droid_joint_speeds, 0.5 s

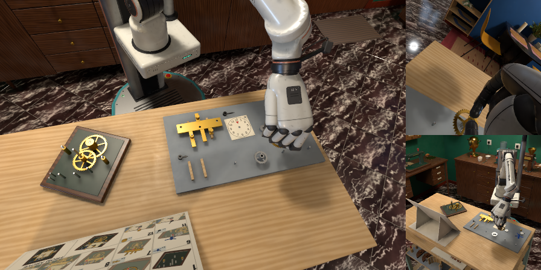R joints -11 22 91 -48 45 47, 756 68 119, 5 -2 -100, 91 -41 5, 0, tips 25 50 155, 26 78 158, 9 63 92, -14 60 82, -31 58 75. Torso joints 391. Base. Camera 870 -300 661, -38 30 -87, 55 83 5

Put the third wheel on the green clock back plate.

[0.35, -0.31, 0.38, 0.17, -0.21, -0.18, 1.00, 0.000, 0.002, -0.002, 0.000, -0.002, -0.002, 0.000, 0.002, -0.004, 0.002, 0.001, -0.003, -0.002, 0.000, -0.002, 0.000, 0.000, 0.000, 0.000]
